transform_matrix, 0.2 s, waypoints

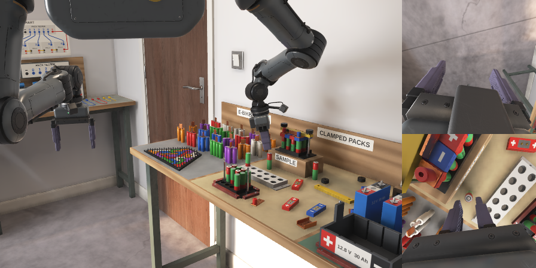R 384 -483 96, -8 -20 -98, -93 36 0, 29. L 261 187 184, 0 0 -100, 0 -100 0, 94. Base. Camera -907 2 523, 95 -17 -27, -18 -98 -2
right matrix: -0.352 -0.933 -0.078 0.384 -0.912 0.360 -0.197 -0.483 0.211 0.002 -0.977 0.096; gripper: 0.029
left matrix: 1.000 0.000 0.000 0.261 0.000 -1.000 0.000 0.187 0.000 0.000 -1.000 0.184; gripper: 0.094
base: 0.000 0.000 0.000

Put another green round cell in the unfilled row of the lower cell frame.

right matrix: -0.351 -0.933 -0.077 0.384 -0.912 0.359 -0.197 -0.483 0.211 0.002 -0.977 0.085
left matrix: 1.000 0.000 0.000 0.261 0.000 -1.000 0.000 0.187 0.000 0.000 -1.000 0.185
